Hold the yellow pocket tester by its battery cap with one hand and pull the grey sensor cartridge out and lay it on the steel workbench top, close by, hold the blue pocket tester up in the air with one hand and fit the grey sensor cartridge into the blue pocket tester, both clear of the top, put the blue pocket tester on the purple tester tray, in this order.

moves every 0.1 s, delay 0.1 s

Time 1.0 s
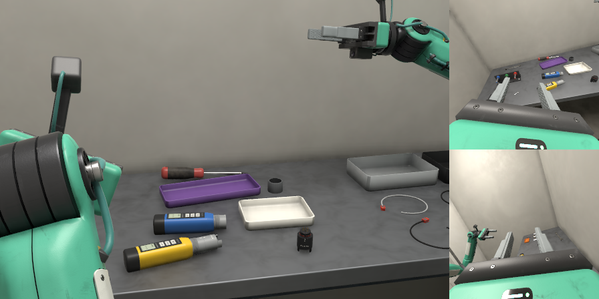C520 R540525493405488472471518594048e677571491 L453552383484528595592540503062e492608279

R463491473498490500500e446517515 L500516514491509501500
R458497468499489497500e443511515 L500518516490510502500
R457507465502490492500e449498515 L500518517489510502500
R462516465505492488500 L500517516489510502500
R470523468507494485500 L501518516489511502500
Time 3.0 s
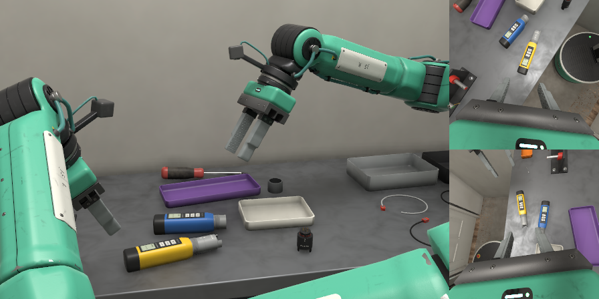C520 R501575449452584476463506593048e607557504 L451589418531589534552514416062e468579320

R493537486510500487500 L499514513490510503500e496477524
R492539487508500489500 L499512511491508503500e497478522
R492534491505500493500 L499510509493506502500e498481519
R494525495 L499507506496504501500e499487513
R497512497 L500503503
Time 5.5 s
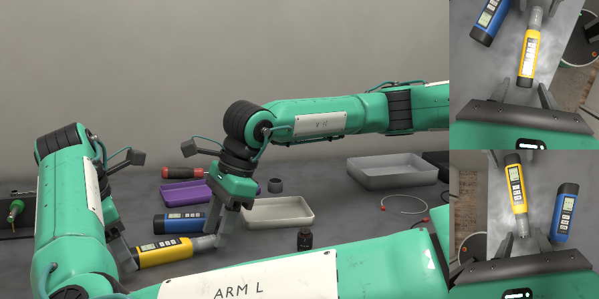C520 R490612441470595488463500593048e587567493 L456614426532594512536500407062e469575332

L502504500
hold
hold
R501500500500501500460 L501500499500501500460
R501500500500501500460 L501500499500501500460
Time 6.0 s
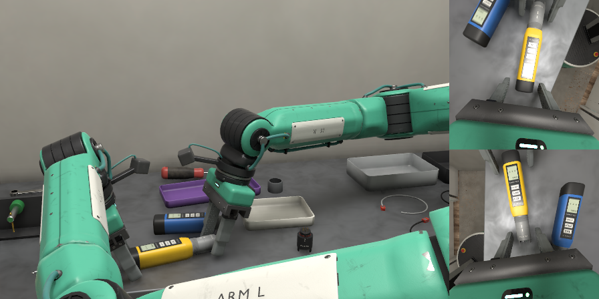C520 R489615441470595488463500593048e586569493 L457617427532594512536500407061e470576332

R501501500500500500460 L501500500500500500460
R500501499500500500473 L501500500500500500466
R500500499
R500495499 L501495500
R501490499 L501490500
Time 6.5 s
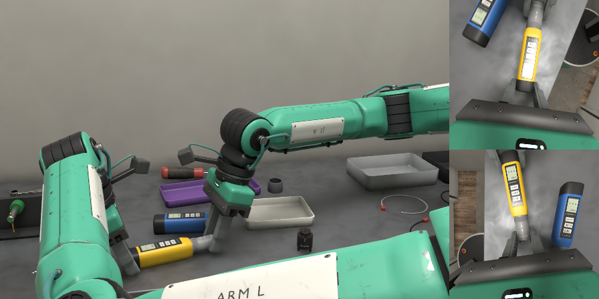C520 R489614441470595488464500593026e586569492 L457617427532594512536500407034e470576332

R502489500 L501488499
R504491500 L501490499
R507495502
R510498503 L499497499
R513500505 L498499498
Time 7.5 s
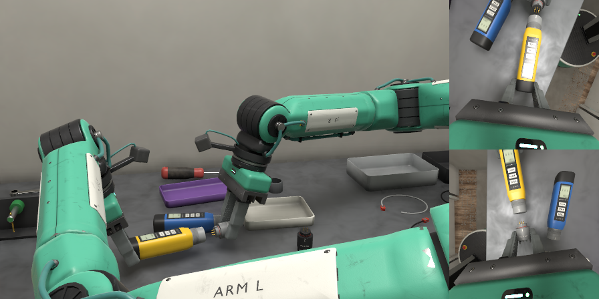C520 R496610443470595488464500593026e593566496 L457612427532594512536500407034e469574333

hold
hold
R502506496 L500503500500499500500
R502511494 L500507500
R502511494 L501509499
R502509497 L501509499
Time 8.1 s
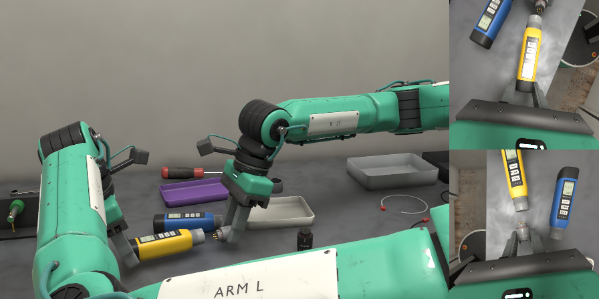C520 R497612442470595488464500593026e593568496 L457613427532594512536500407034e469574333

R502508499 L501508499
R501508499 L501507500
hold
hold
hold
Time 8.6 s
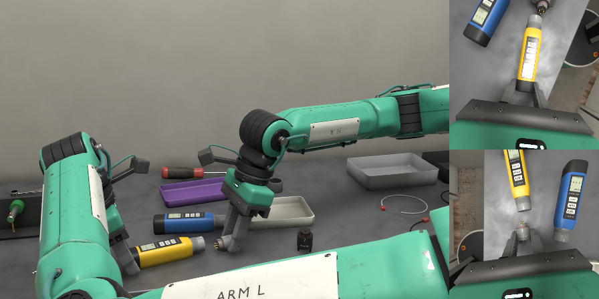C520 R497615442470595488464500593026e593569496 L457617427532594512536500407034e470576333

R501502500500500500518 L501501499500499500522
hold
hold
R500500499
R502494500 L498493499
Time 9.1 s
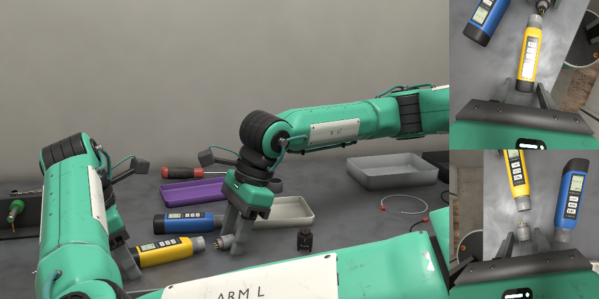C520 R497616442470595488464500593044e594570496 L457617427532594513537500407056e470576332

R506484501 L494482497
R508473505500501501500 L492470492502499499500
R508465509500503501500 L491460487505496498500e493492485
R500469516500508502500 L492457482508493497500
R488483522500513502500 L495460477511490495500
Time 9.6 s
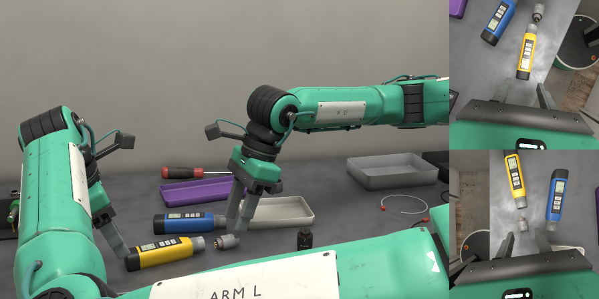C520 R500603445468594489467500594044e596565498 L453602423533592519541504409056e467572329

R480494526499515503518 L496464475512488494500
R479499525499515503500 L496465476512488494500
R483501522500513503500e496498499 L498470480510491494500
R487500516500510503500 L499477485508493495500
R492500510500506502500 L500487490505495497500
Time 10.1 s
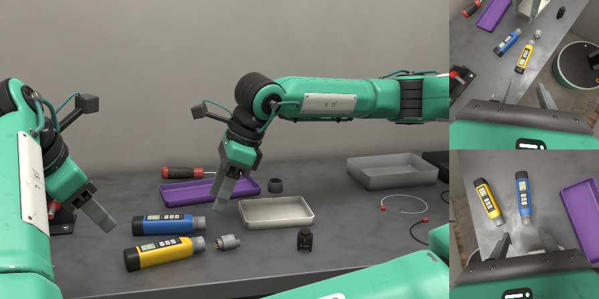C520 R490600458461592497492500600062e595563498 L451584411536583543559516421056e465573309

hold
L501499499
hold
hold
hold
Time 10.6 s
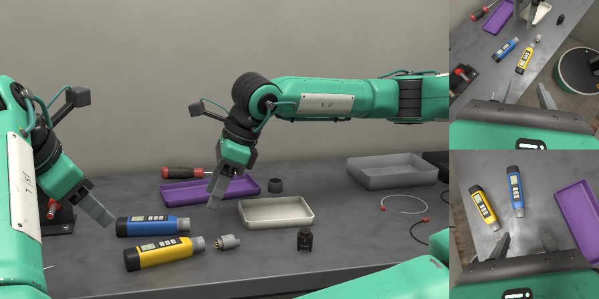C520 R489600460460592498496500600062e594562498 L451581410536581547562517423056e465573305

hold
R489502498
R478504497
R470506495500501501500 L500501499
R467507495
R469510495
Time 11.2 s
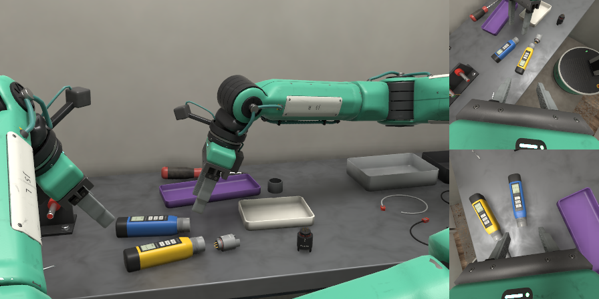C520 R480602458460592498496500600062e587563495 L451581410536581547562517423056e465573305

R473513496
R480518498500500501500
R486521499
R491521499
R493518499
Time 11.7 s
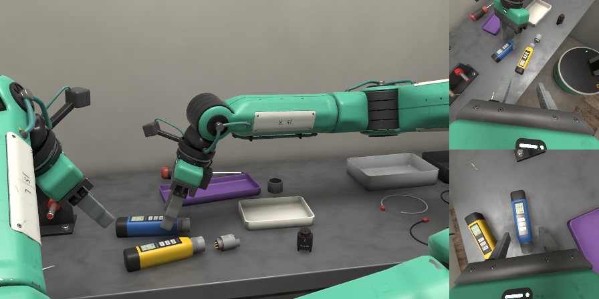C520 R467610457460591498496500600062e577566488 L451581410536581547562517423056e465573305

R496511500
hold
hold
hold
R501500499500500500460
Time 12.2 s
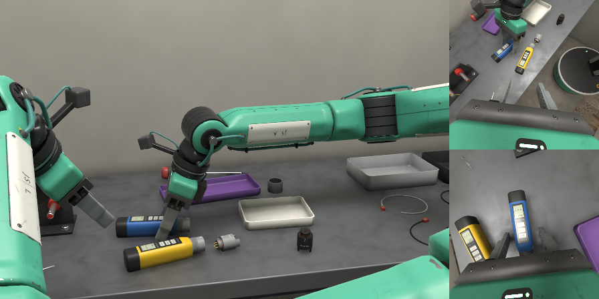C520 R465615457459591498496500600062e576568486 L451581409536581547562517423056e465573305

R501500500500500500460
R501500500500500500460
R501500500500500500466
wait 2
R501494499
R501483499
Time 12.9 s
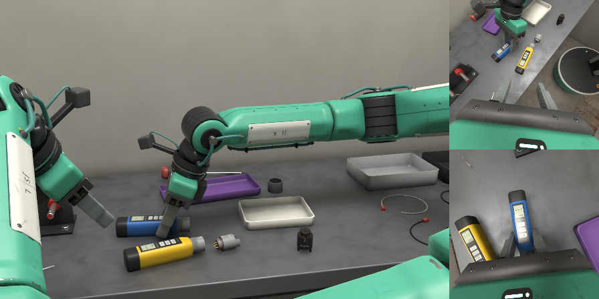C520 R465615457459591498496500600034e576568486 L451581410536581547562517423056e465573305

R501472496501497501500
R503465489502493502500
R504470481502488503500
R505482477503485504500
R505493475503484504500
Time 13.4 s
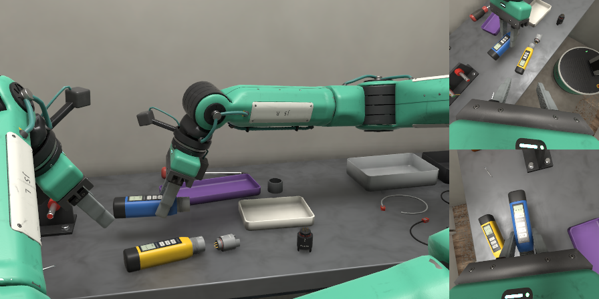C520 R466601452457590496486498599034e575562488 L451581410536581547562517423056e465573305

R505496474503483504500
R505496473503483504500
R505496473503483504500
R505496474503484504500
R505496475502484504500
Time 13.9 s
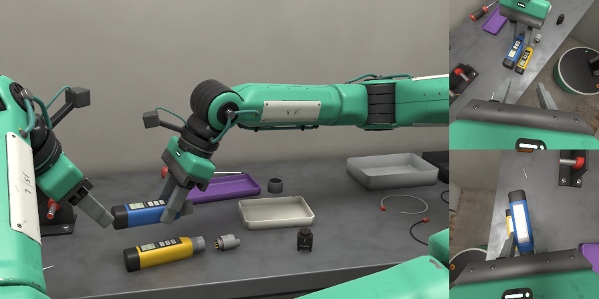C520 R468598438453588488457489589034e575562488 L451581409536581547562517423056e465573305

R505497479502486503500
R504498484502490503500
R503498490501494502500
hold
hold
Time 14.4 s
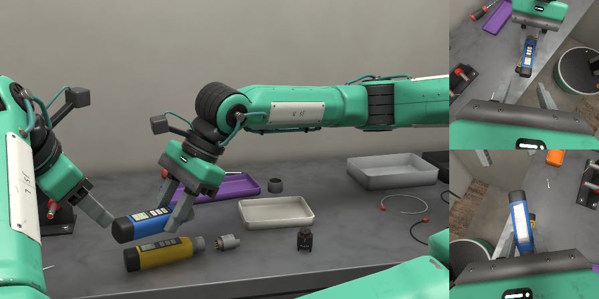C520 R469597428452586481439483577034e574562487 L451581409536581547562517423056e465573305

hold
L505507504
L508514508
L510518511500501501500
L509519511499501501500
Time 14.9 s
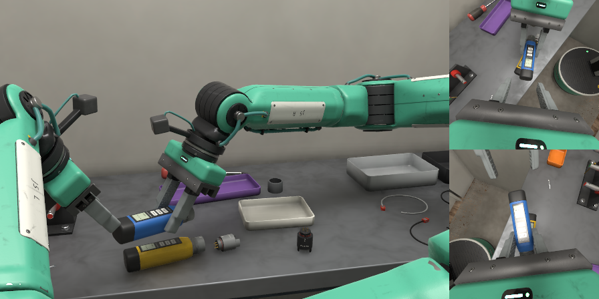C520 R470596428452586481439483577034e574562487 L453585412536581547562517423056e466575306

L510519511
L510519511
L509517509499501500500
L507514507
L505507505
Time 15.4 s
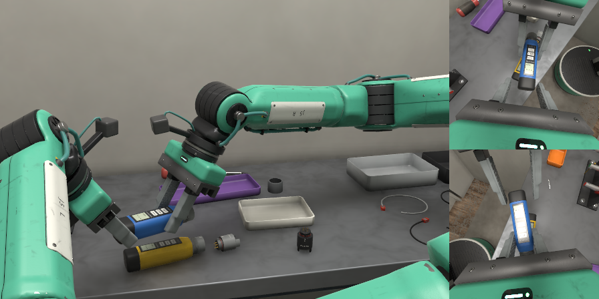C520 R470596428452586481439483577034e574562487 L457595417536582545560516422056e468579310

hold
L501500499
L500500499500500501460
L501501500500500501460
L501500500500500500460
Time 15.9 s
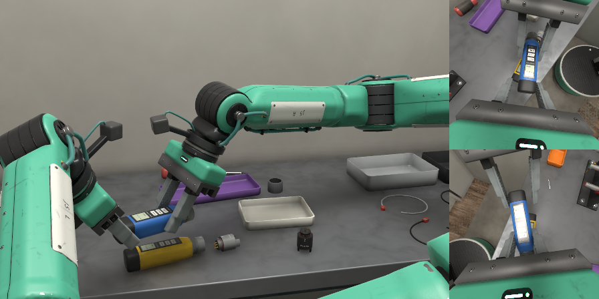C520 R469596429452586481439483578034e574562487 L458596418536582544560516422040e468580310

L500500500501500500465
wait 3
R501500500500500500500
hold
L501500500500499500500
hold
R501500499500500500520
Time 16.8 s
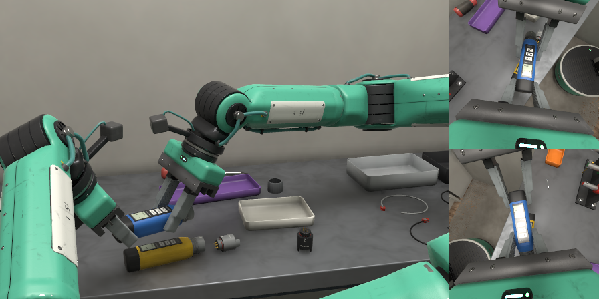C520 R469596429452586482440483578034e574562487 L458596418536582545560516422034e468580310

L500500500
hold
R501501500
hold
R508501504500499500500
R517502510
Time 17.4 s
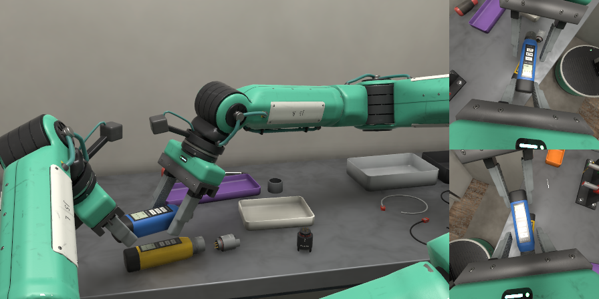C520 R469596429452586482440483578054e574562487 L458596418536582545560516422034e468580310

R527504520499499500500
R534505526
R538506527499502498500
R538507523499506495500
R532508514499509492500
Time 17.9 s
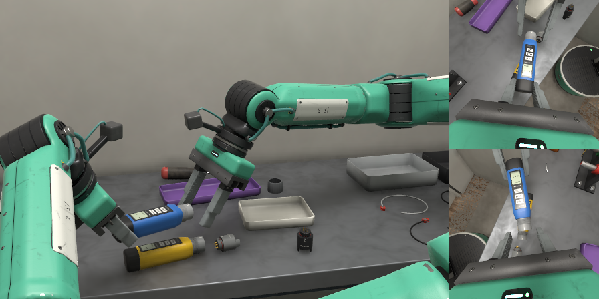C520 R484598440453586481439484578054e590564496 L458596418536582545560516422034e468580310

R525508505498512490494
R521509500498513489500
R519508499498512490500
R516506499498510492500
R512505499499507493500
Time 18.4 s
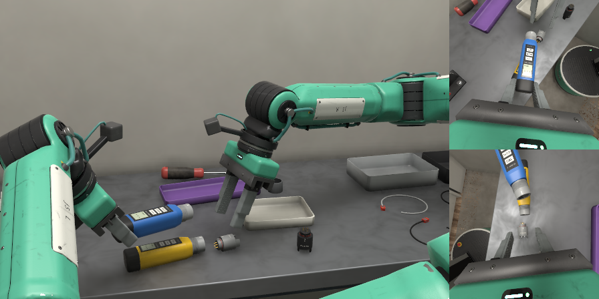C520 R497603443465592486456496590048e596564499 L458596418536582545560516422034e468580310

R508503499500504496500
R503501500500502498500
hold
hold
R498508498
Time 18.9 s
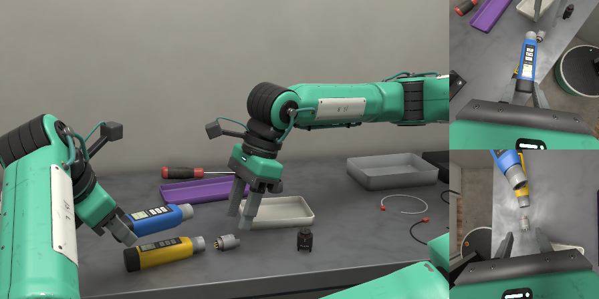C520 R501604443470595487463501593048e596563499 L458596418536582545560516422034e468580310

R496516498500500501500
R495520498500501501500
R495520498
R495518498
R496515498
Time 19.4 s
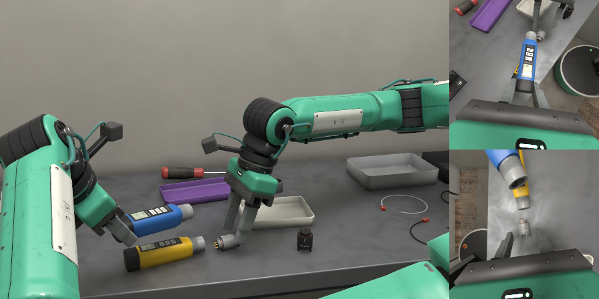C520 R498612443469594488463500593048e595567497 L458596418536582545560516422034e468580310

R498509499
R500503499
R501500499500501500500
hold
hold
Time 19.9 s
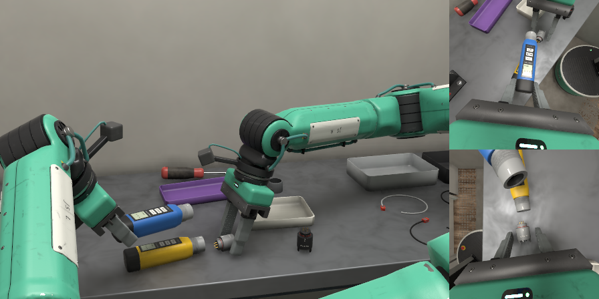C520 R497616442469594488464500593048e594569496 L458596418536582545560516422034e468580310

R501500500500500500460
R501500500500500500460
R501500500500500500460
R500501500500500500473
R500499499
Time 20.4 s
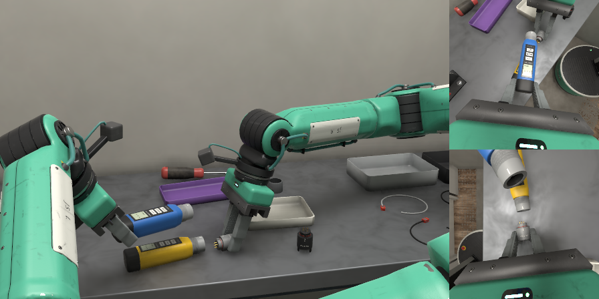C520 R497615442469594488464500593027e594569496 L458596418536582545560516422034e468580310

R501489499
R501478500501499501500
R499472503504495504500
R496472506506492507500
R495479507507490508500
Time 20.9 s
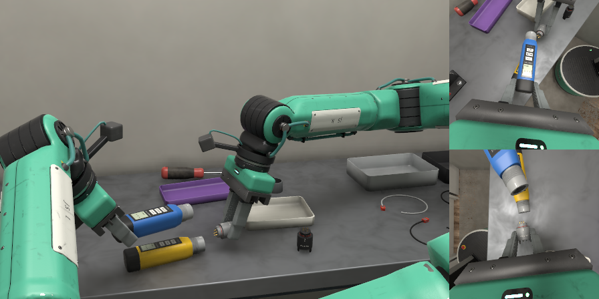C520 R497608443467594489461497592027e593565497 L458596418536582545560516422034e468580310

R495488508508489509500
R495493508508489510500
R493493506508489510500
R490493501507491508500
R486495496505494505500
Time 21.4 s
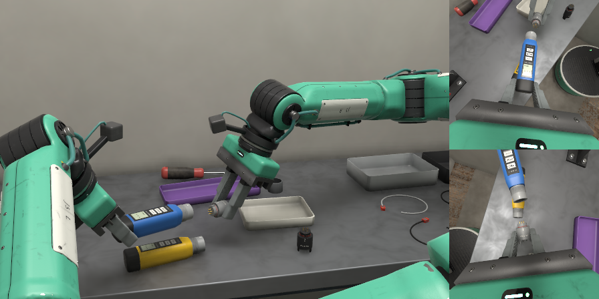C520 R493600447454588495446477581027e597562499 L458596418536582545560516422034e468580310

R485497491502496503500
R486497490501498502500e486496495
R492498493
hold
hold
